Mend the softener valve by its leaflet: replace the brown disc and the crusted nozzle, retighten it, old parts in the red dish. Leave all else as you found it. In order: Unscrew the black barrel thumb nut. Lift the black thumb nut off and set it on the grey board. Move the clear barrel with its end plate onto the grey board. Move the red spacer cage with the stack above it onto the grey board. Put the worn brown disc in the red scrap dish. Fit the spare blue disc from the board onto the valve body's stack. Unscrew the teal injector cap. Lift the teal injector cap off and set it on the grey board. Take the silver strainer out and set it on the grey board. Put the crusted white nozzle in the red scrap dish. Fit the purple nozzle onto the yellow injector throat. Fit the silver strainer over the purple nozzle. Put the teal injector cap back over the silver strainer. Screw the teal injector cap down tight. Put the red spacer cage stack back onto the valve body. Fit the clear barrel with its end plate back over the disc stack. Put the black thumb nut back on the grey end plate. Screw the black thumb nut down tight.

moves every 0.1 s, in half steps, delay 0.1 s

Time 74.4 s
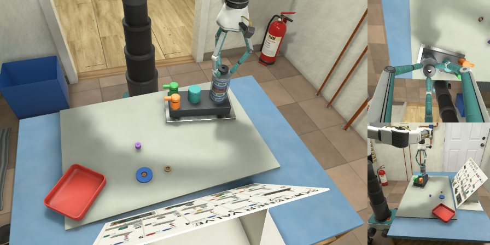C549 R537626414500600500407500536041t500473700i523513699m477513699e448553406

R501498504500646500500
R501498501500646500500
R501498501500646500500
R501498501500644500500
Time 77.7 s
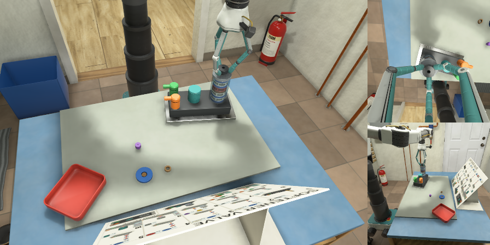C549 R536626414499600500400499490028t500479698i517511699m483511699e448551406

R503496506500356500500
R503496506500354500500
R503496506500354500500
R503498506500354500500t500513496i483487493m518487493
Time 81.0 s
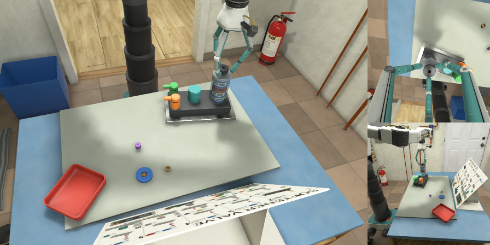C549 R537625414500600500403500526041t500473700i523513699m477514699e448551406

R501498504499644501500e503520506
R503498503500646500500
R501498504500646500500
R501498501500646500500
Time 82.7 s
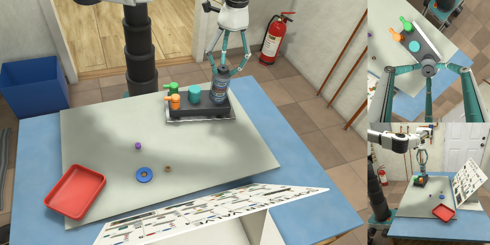C549 R537625415500600500588500547039t500475700i522513699m477513699e448560408

R503498503500490500500t500504500i496498500m504498500
R503498503500450500500t500503499i498499500m502499500
R501498504500404500500t500509497i491495497m509495497
R503498503500370500500t500515495i484490494m516491494
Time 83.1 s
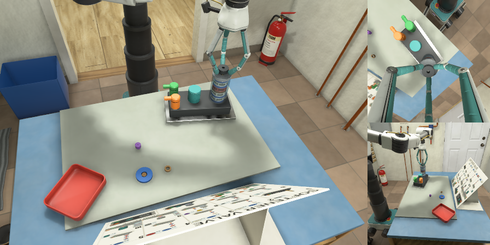C549 R536625414500600500574500568031t500478700i518511699m481511699e448558408

R503498503500358500500t500518494i482489492m520489492
R503498503500356500500i483489493
R504496504500356500500m518489493
R504496504500356500500t500516495i482489493e501492499
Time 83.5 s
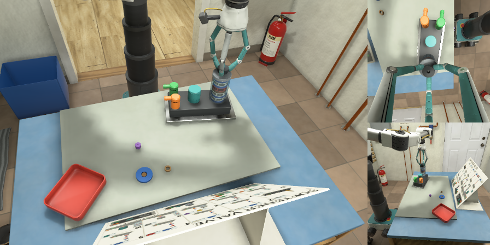C549 R536625414500600500508500600028t500479699i517510698m483511698e448555407

R504496504500354500500
R503496506500354500500
R503496506500354500500
R503496506501354499500
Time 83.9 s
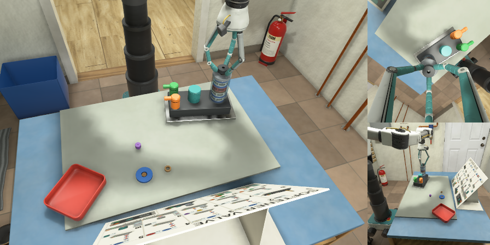C549 R536625414499600500429500570028t500479699i517510698m483511698e448553406

R503496506501354499500
R503496506500356500500
R503496506500356500500
R503496506500354500500
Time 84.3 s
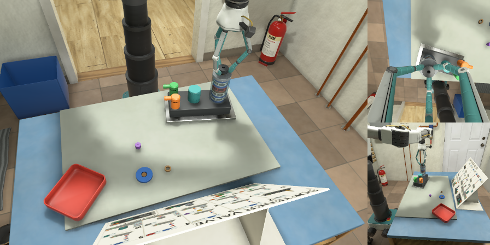C549 R536625414500600500402500480028t500480699i517511698m483511698e448550406

R503496506500354500500m517487494
R503496506500354500500
R503496506500356500500
R503496506501356501500
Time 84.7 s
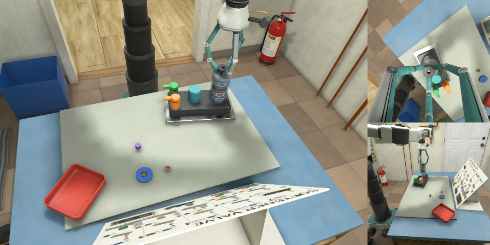C549 R537625414500600499453499412028t500480699i516511698m482511699e448548405

R501496504501356501500
R501496504500354500500t500514496i483487493m519487493
R501496504501354499500
R501496504501354499500
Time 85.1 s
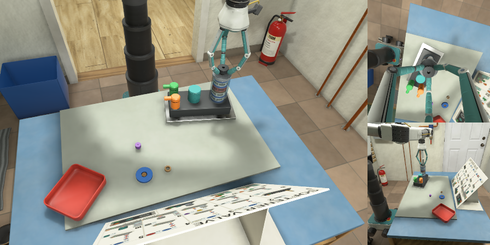C549 R537625414500600499527500404028t500480699i516511698m481511699e448546405

R501498504500362500500m520488492
R501498504500404500500
R501498504500450500500
hold
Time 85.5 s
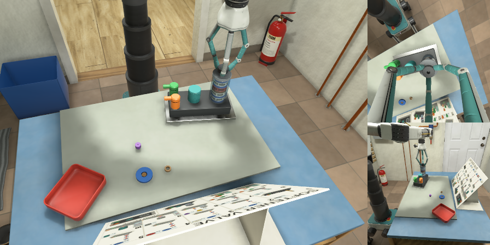C549 R537625414500600500584500446028t500480699i516511698m481510699e448545405

hold
Ri484487493m521490492
Rt500511497i488490496m516492495
Rt500504499i496497499m505497499
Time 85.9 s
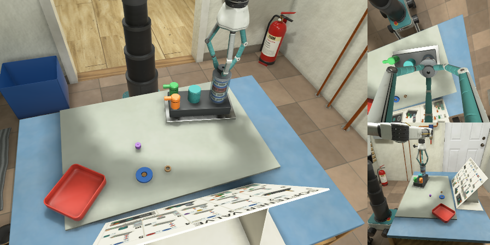C549 R537625414500600500586500449028t500480699i516511698m482511699e448545405

R501498504499502501500t500499500i500501500m499500500
Rt500499500i501501500m498500500
R503498503500512500500t500498500i501501500
R501498501500550500500t500498500i502501500m499500500
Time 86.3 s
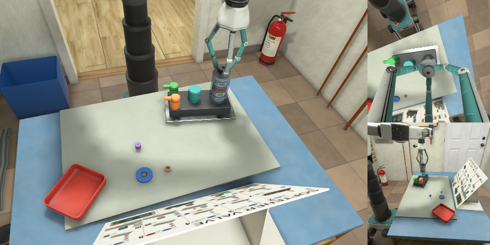C549 R537625415500600500585500448032t500478699i517512699m479512699e448545405

R501498501500596500500t500497500i503501500m498501500e499514501
R500498503500630500500
R500498503500642500500t500498500i503501500
R500498503500644500500i503501500
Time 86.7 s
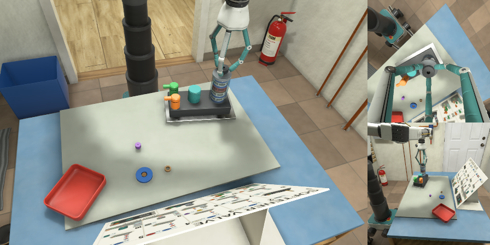C549 R537625415500600500544500410038t500475699i520513699m477513699e448547405

R501498501500644500500t500499500
R501500501500644500500t500499500
R501498501500644500500
R500498503500646500500i501500500
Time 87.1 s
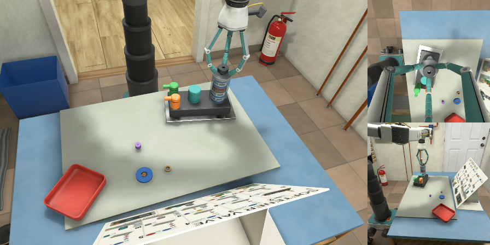C549 R537625414500600500460500408040t500474699i523514699m477513699e448548405

R500498503500646500500
R501500504500646500500
R501500504500644500500
R503498503499644501500e503520506
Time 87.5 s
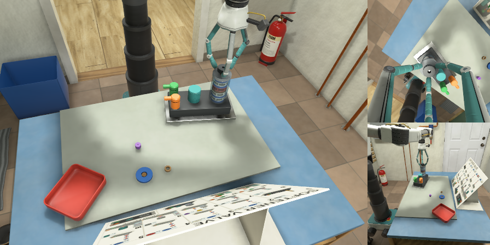C549 R537625415500600500404500472041t500473699i523514699m477513699e448550405

R501498501499644501500
R501498504500644500500
R500498503500644500500
R500498503500646500500
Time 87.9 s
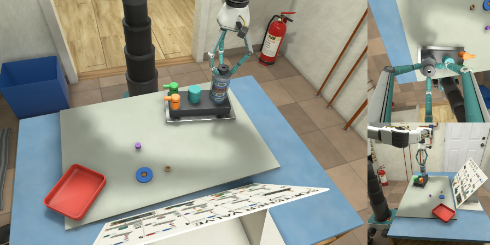C549 R537625415500600500423500564041t500473699i523514699m477513699e448553406

R501498501500646500500
R503500503500646500500
R503498503500644500500
R501498501499644501500
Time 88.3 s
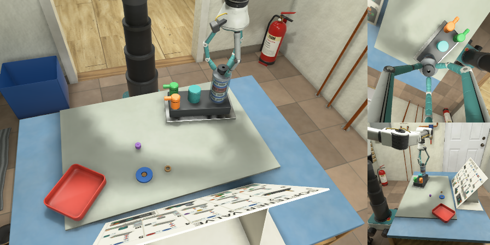C549 R537625414500600500500500600041t500473699i523514699m477513699e448556407

R500498503500644500500
R501500504500644500500
R501498504500638500500
R500498503501596501500
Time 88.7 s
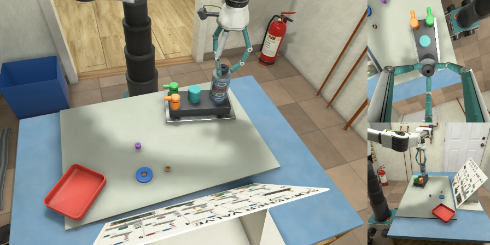C549 R537625415500600500576500565041t500473699i523514699m477513699e448559408

R501498501500550500500
R501498501500516500500
hold
hold
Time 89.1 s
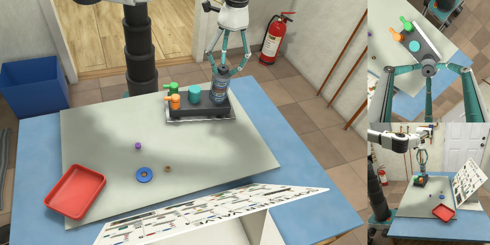C549 R537625414500600500588500547041t500473699i523514699m477513699e448559408

Rt500502500i499499500m502499500
R501498504500498500500t500504500i497498500m504498500
hold
R501498504500488500500t500504500i497498500m504498500
R501500501500450500500t500499500i497498500
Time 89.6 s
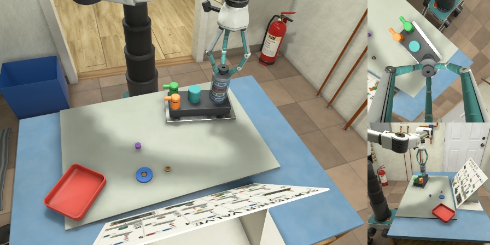C549 R537625415500600500588500548034t500476699i521512699m480512699e448559408

R501498501500404500500i497498501m500500501
R501498501500372500500t500506499i495497499m507496498
R503498503499358501500t500513497i488493496m515492495
R500498503499356501500t500518494i481489492m521488491
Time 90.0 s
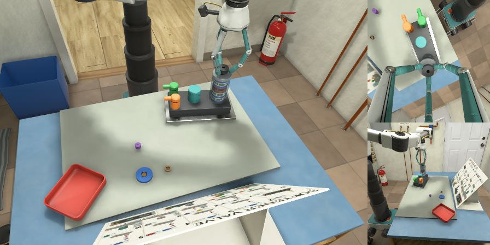C549 R537625415500600500549500587030t500477699i517511699m482510699e448556407

R501498504500354500500t500511497i488492495m514492495
R501498504500356500500
R503498503500356500500e501492499
R503498503500356500500
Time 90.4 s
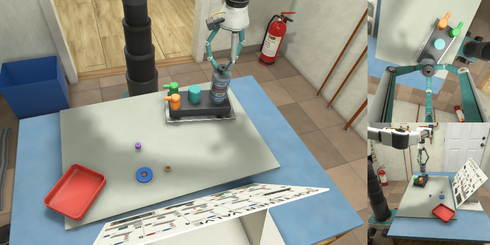C549 R536625414500600500465500594028t500478699i517511699m483510699e448553406

R503498503500354500500
R503496503500354500500t500512497i486490495m514491495
R503496503500354500500t500513496i483488494m516489494
R503498503500354500500t500515496i481487493m519488493
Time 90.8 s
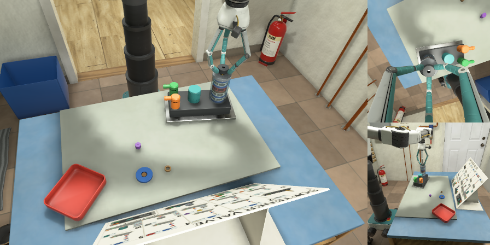C549 R536625414500600500406500533028t500479699i517511699m484511699e448551406

R504498504500354500500t500513496i483488493m517489493
R504496504500356500500t500514496i481487493m519488493
R504496504500356500500
R504498504501356499500i481486492
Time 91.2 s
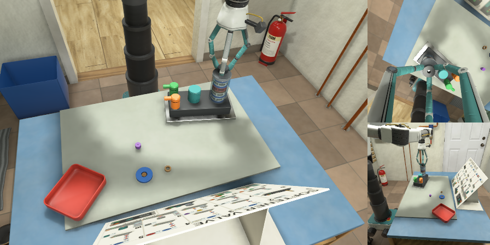C549 R536625414500600500420499440028t500480698i517512699m483511699e448548405

R503498506501354499500m520487492
R503496506500354500500
R503496506500354500500
R503496506500354500500
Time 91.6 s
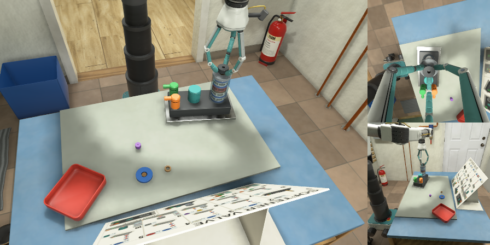C549 R536625414500600500495500400028t500480699i516512699m483511699e448546405

R503496506500354500500i482486493m520488493
R503494506500354500500
R503492506500364500500
R503492506500404500500i483487493m521488492
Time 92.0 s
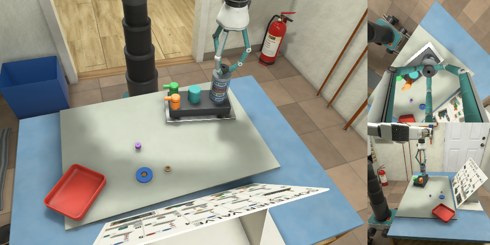C549 R536624414500600500572500431028t500480699i516511699m483511699e448544405

R503496506500450500500
hold
hold
hold
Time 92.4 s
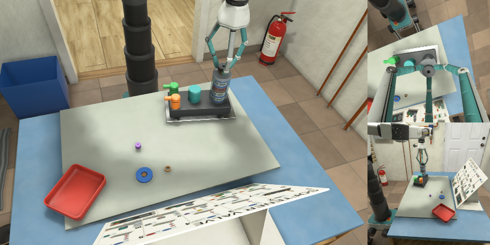C549 R537624414500600500586500449028t500480699i517511699m483511699e448544405

R503484500
R503472494t500512496i485490494m517491493
R503466475500508500500t500509498i488492496m514492495
R504476458501516501500t500509497
